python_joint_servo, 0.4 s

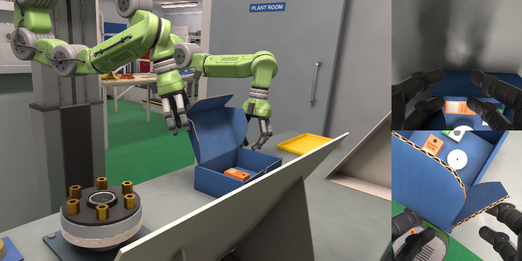R joints -12 -7 72 49 147 118 -149, 577 -60 1052, 27 17 -95, 55 -84 0, 56, tips 19 -36 147, 18 37 147, -18 36 147, -18 -35 147. L joints 2 44 11 39 150 116 -39, 662 183 962, 0 -15 -99, 100 3 0, 30, tips 18 23 146, 18 -23 147, -18 -23 146, -18 21 146. Torso joints 823. Base. Camera 1106 -683 1269, -59 76 -27, 78 62 5
right.servo_j([-0.215, -0.130, 1.251, 0.859, 2.560, 2.059, -2.599])
right.gripper.move(0.056)
right.move_thumb(0.019, -0.036, 0.147)
right.move_index(0.018, 0.037, 0.147)
right.move_middle(-0.018, 0.036, 0.147)
right.move_ring(-0.018, -0.035, 0.147)
left.servo_j([0.040, 0.768, 0.199, 0.682, 2.616, 2.029, -0.675])
left.gripper.move(0.030)
left.move_thumb(0.018, 0.023, 0.146)
left.move_index(0.018, -0.023, 0.147)
left.move_middle(-0.018, -0.023, 0.146)
left.move_ring(-0.018, 0.021, 0.146)
torso.move(0.823)
base.move(0.000, 0.000, 0.000)

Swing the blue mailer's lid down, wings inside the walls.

right.servo_j([-0.233, 0.077, 1.154, 0.720, 2.558, 2.048, -2.579])
right.gripper.move(0.055)
right.move_index(0.018, 0.035, 0.147)
right.move_middle(-0.018, 0.035, 0.146)
right.move_ring(-0.018, -0.036, 0.147)
left.servo_j([0.032, 0.764, 0.176, 0.676, 2.623, 1.988, -0.650])
left.move_thumb(0.018, 0.022, 0.146)
left.move_middle(-0.018, -0.037, 0.151)
left.move_ring(-0.018, 0.025, 0.148)
torso.move(0.822)
